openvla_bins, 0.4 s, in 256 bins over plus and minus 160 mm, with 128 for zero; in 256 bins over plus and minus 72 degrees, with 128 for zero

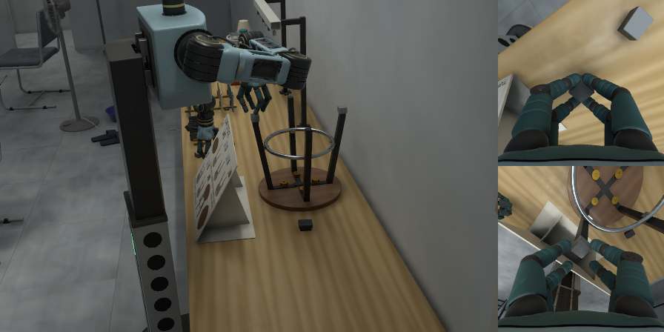R 18 -193 1891, 5 91 42, 76 24 -60, 25, tips 18 -21 131, 19 21 131, -19 21 131, -19 -21 131. L -158 -40 2237, 5 89 45, 37 -44 82, 0, tips 19 8 130, 19 -7 130, -19 -6 130, -19 8 130. Base. Camera 1025, -5 -89 -46

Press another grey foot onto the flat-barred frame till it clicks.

144 141 97 129 127 134 58 128 128 128 128 128 128 128 128 128 128 128 128 153 107 107 123 127 130 0 128 128 128 128 128 128 128 128 128 128 128 128 128 128 128
